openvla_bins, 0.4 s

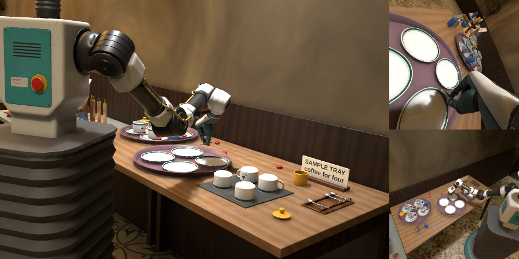R 49 53 1764, 15 92 37, -63 -19 75, 0, tips 15 39 125, 16 55 126, 6 44 67, -10 42 60, -21 41 54. Base. Camera 1320, 5 -97 -22

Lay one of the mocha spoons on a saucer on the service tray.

126 164 136 129 128 129 0 128 128 128 128 128 128 128 128 128 128 128 128 128 128 128 128 128 128
